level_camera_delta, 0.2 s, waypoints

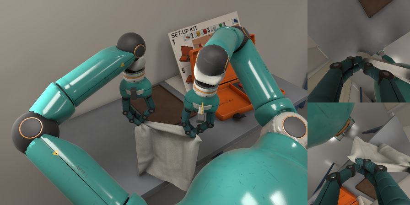R 86 538 580, -13 99 8, -98 -14 12, 0, tips 0 -6 146, 12 1 147, -12 3 147. L -72 534 637, 0 100 1, 100 0 -8, 0, tips 0 8 145, 12 0 145, -12 -2 146. Base. Camera 744, -3 60 80, 100 5 0

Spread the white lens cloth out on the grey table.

R502487504499483496500t500531479i500475484m500475484 L491486474500484500501t500472482i500520488m500522487
